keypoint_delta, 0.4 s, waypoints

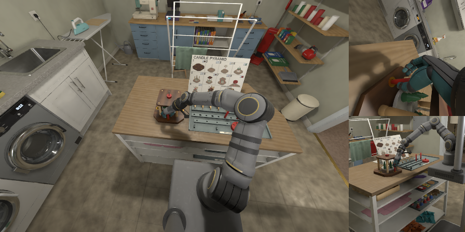R -41 627 449, -5 97 25, -99 -2 -13, 28, tips 12 19 105, 20 59 105, 6 60 105. Base. Camera 709, 0 81 58, 100 0 0

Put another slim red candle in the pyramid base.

R631472468530501471527501521t500500500i500500500m500500500
